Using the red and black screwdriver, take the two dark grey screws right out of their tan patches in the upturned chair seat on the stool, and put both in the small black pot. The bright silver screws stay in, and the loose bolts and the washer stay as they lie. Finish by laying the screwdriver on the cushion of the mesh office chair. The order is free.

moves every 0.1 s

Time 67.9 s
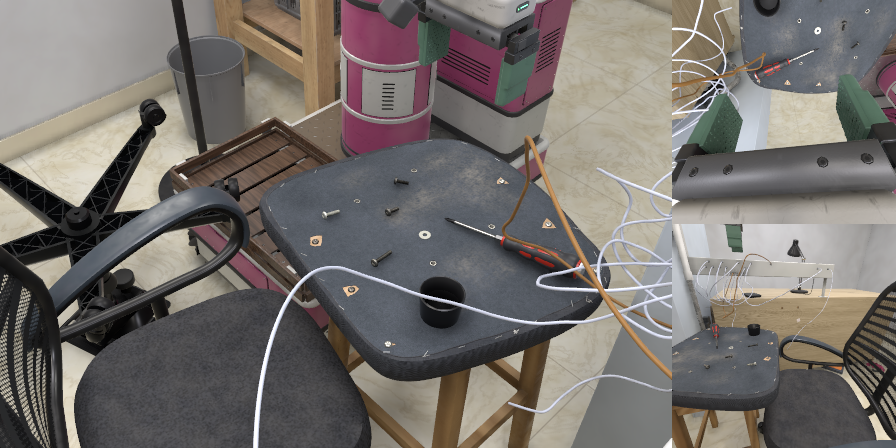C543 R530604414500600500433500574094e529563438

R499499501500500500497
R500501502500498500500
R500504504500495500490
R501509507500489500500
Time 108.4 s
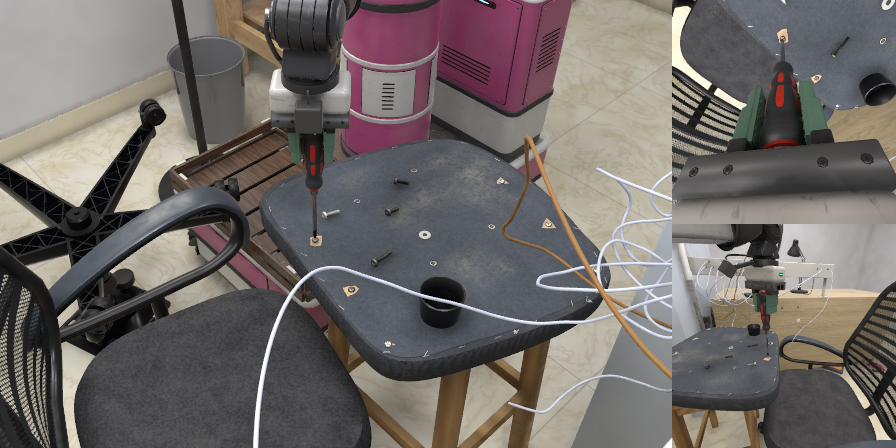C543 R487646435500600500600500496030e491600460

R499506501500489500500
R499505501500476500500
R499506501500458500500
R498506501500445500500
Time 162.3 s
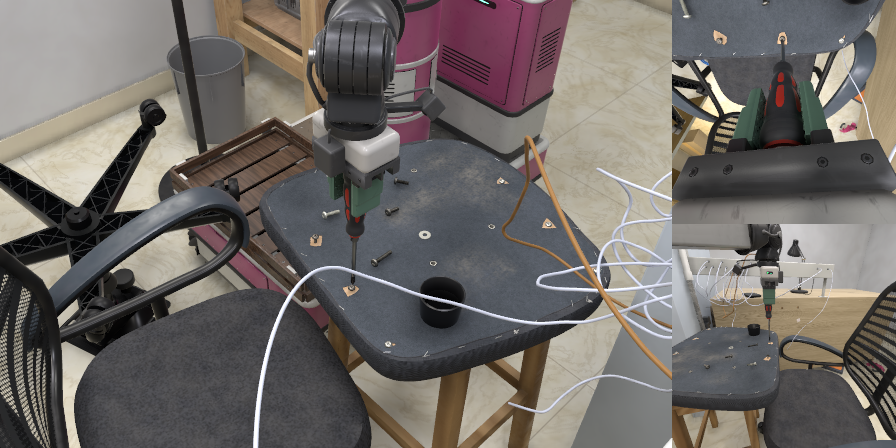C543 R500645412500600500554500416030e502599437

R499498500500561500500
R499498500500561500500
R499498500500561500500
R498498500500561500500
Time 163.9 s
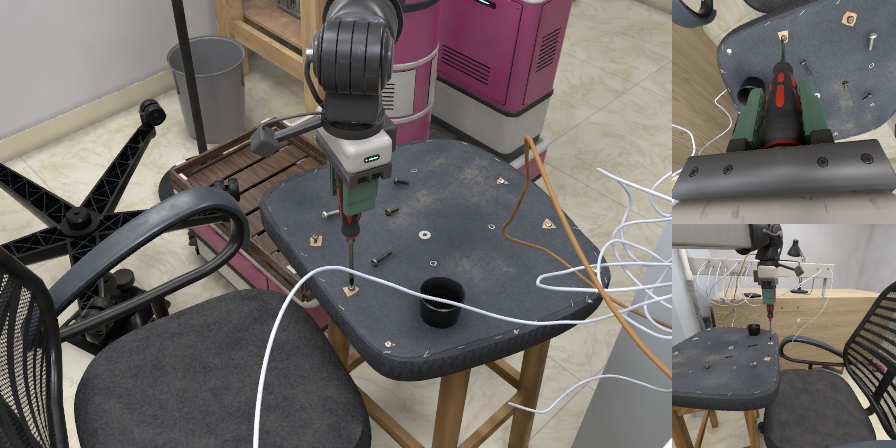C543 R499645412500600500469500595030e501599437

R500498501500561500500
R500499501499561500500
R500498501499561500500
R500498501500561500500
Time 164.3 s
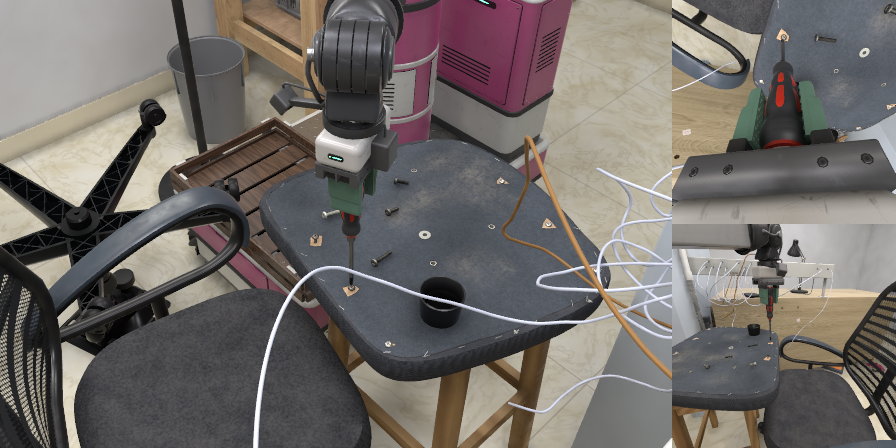C543 R500645412500600500551500586030e502599437

R500498501500561500500
R500499500500561500500
R500498500500561500500
R499498500500550500500
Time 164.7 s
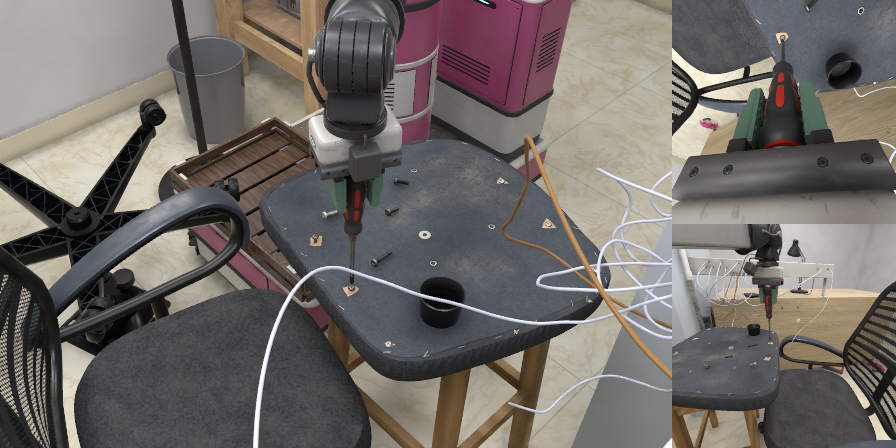C543 R500645412500600500598500519030e502599437

R499498501500528500500
hold
hold
R499498500500500500500
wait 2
R500500500
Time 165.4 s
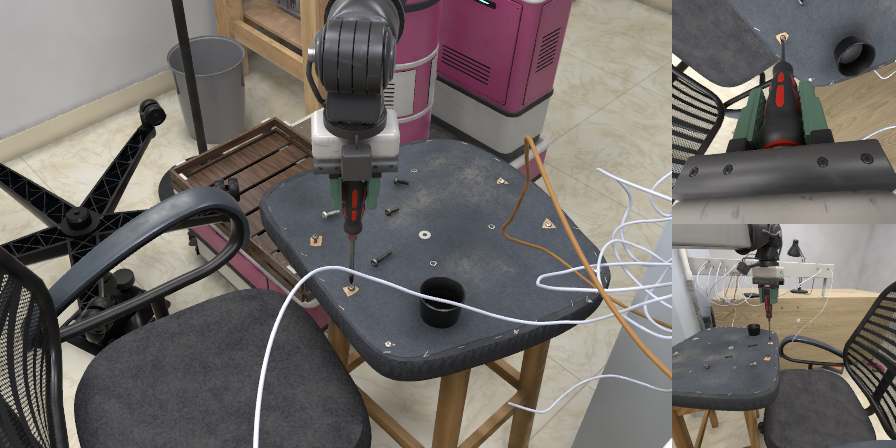C543 R500645412500600500600500504030e502599437

R500501500
R499503500
R499504500
R499505500500492500500
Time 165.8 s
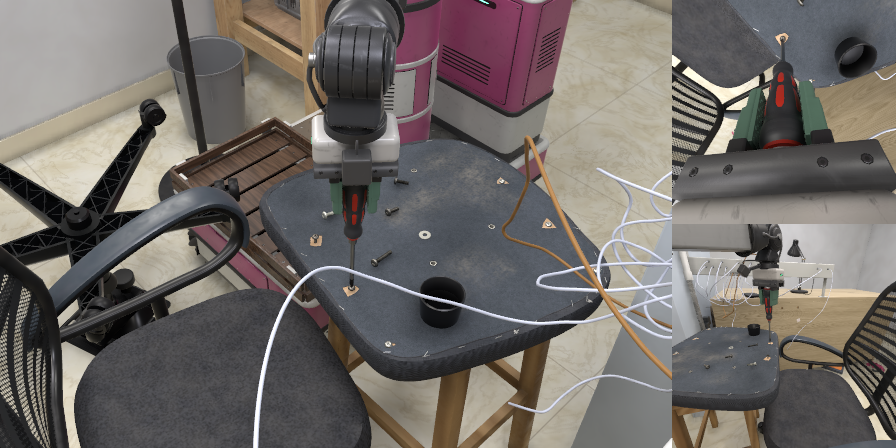C543 R500646412500600500600500504030e502601437

R499506501500482500500
R499506501499465499500
R499506501500449500500
R499506500500440500500
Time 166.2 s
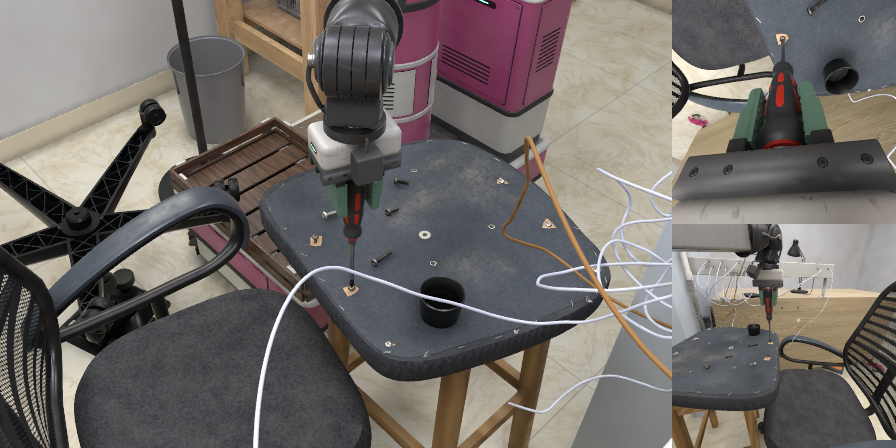C543 R500646412500600500589500545030e502601437

R498506500500438500500
R498506500499438500500
R498506500499437500500
R499506499499437500500
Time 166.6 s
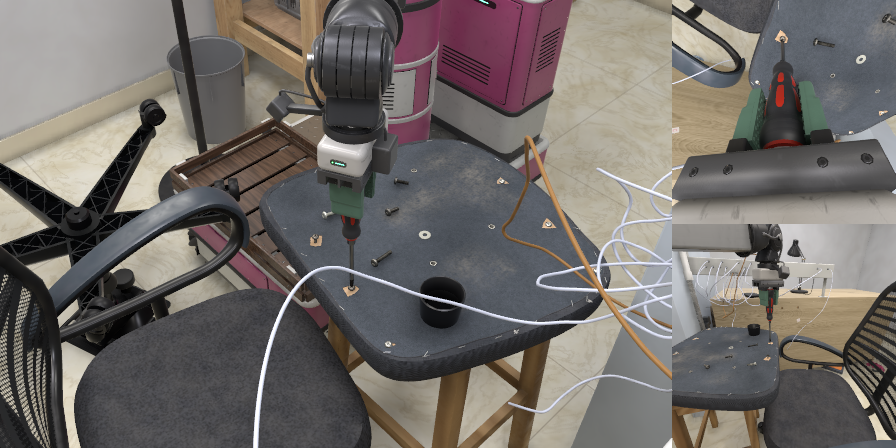C543 R500646412500600501526499597030e502601437

R499506499499437500500
R499506499499437500500
R499506498499437499500
R499506498499437499500
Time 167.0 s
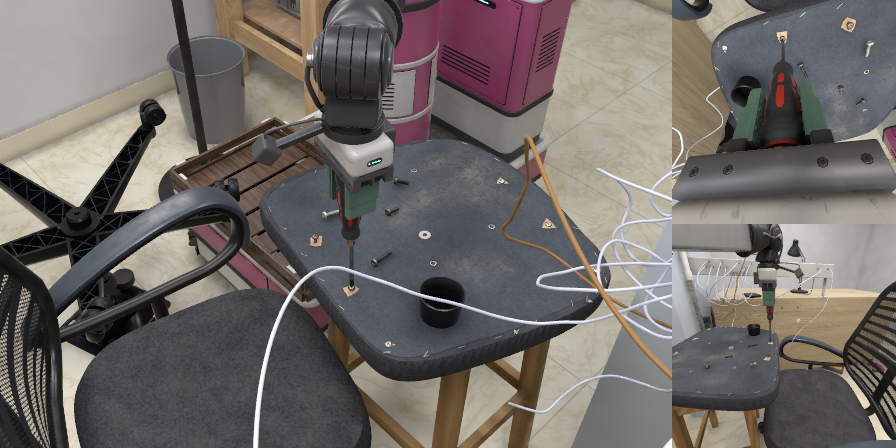C543 R499646412500600501444499583030e501601436

R500506498499437499500
R500506499499437499500
R500506499499438499500
R500506499499438499500
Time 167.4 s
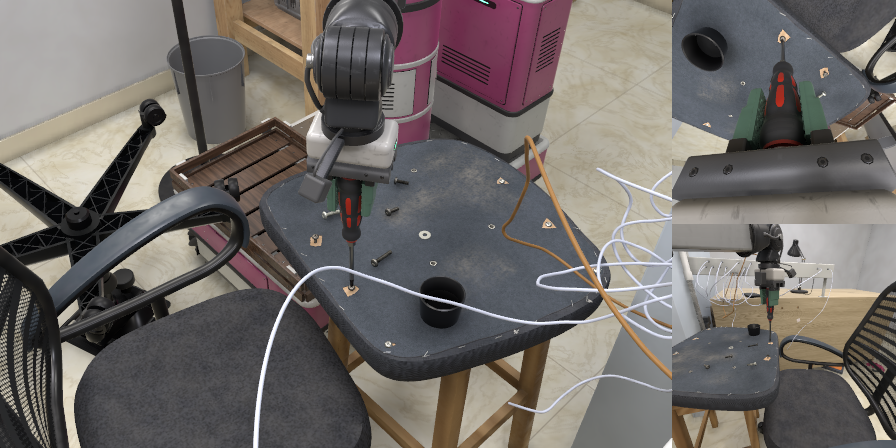C543 R499646412499600501401499512030e501601436

R501506499499437499500
R501506499499437499500
R501506499499437498500
R501506499500437498500
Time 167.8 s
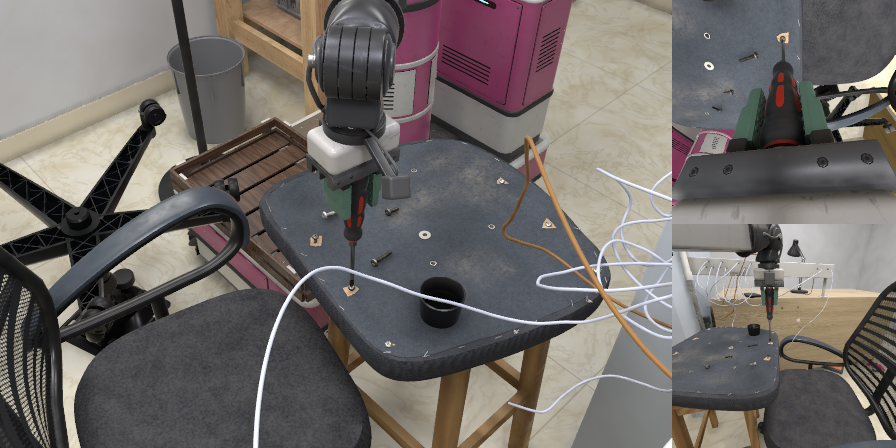C543 R499646412499600501419499442030e502600436

R501506500500437498500
R501506500500437499500
R501506501500437498500
R501506501500437499500
